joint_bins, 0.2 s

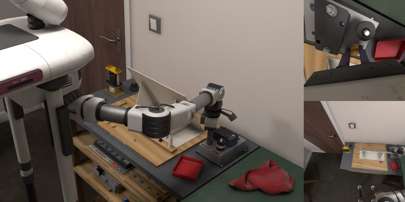R joints 77 94 -97 87 -86 83 70, 713 -317 78, 0 0 -100, -87 -50 0, 26. Torso joints 663. Base. Camera -409 -1055 1018, 63 60 -50, 69 -72 0

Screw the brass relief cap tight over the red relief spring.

128 126 129 127 127 130 212 0 129 128 128 128
